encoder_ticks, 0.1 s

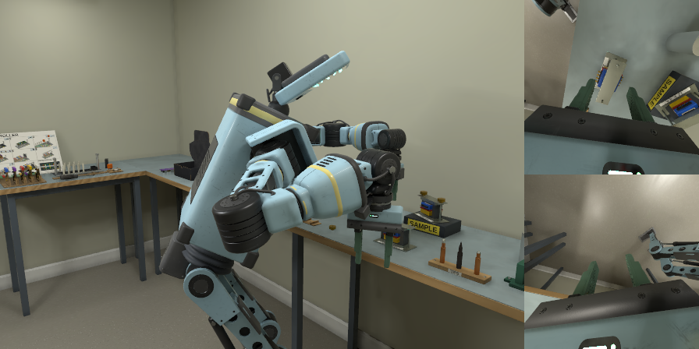R joints -41 61 82 134 91 -107 -45, 228 -504 170, 0 0 -100, -88 47 0, 49. L joints 117 13 -88 88 90 -93 24, 499 5 159, 0 0 -100, 78 62 0, 57. Torso joints 414. Base. Camera -132 -1324 541, 14 97 -20, 99 -14 -1
1577,2740,2986,3578,3084,835,1531,49,3376,2191,1051,3051,3077,995,2320,57,414,0,0,2048

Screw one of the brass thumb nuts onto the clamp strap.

1578,2740,2987,3578,3084,834,1531,49,3387,2296,1062,3210,3105,982,2512,57,414,0,0,2048
